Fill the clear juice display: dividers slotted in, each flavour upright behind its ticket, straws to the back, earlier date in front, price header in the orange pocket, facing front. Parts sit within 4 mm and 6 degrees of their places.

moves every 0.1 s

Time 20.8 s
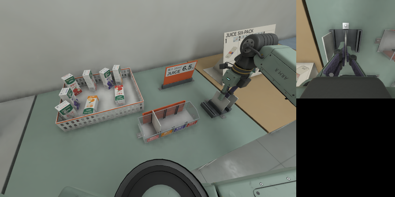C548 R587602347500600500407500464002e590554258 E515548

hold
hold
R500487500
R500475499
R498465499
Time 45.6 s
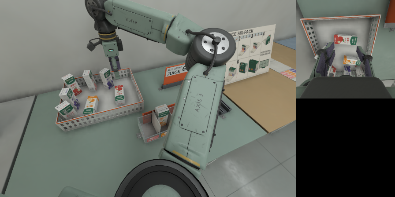C548 R459581370501600499521499402064e536537322 E515548

R461505535501536500503e455511521
R462506534501535501500e454510518
R462506534502535500500e451506513
R468505528502530500500
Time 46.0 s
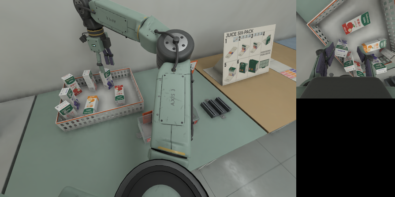C548 R443582384500600499472500404067e516540330 E515548

R475504522501523500500
R487503513501513500500
hold
hold
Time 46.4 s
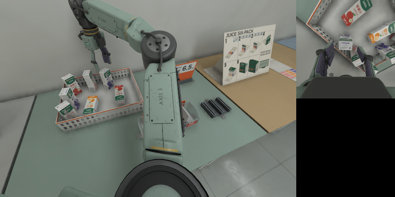C548 R438583388500600500457500410067e505541331 E515548

hold
hold
R500512501500503500497
R499523502500505500500
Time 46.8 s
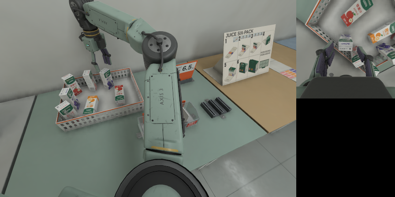C548 R438586388500600500455500411066e506541331 E515548

R499527502500504500500
R500522501
R501513500
hold
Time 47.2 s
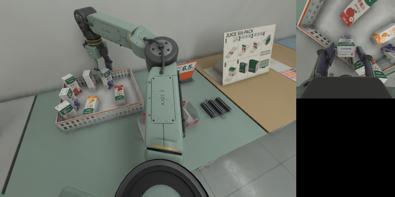C548 R438594388500600500452501412064e508545333 E515548

R499500500
R499500500500500500479
hold
hold
